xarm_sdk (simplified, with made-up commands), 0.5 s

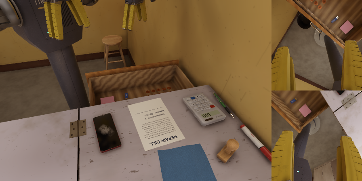R 368 -99 443, 2 0 -100, 15 -99 0, 98. L 383 229 369, 0 0 -100, 15 -99 0, 110. Camera 883 -385 670, -47 57 -68, 78 63 -1
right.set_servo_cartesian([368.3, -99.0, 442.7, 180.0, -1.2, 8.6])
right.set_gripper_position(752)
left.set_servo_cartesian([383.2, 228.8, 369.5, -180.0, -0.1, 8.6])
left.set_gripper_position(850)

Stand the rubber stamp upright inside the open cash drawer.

right.set_servo_cartesian([478.9, -83.6, 406.4, 180.5, -10.7, 8.5])
right.set_gripper_position(482)
left.set_servo_cartesian([376.8, 237.0, 457.1, -180.0, 0.0, 8.7])
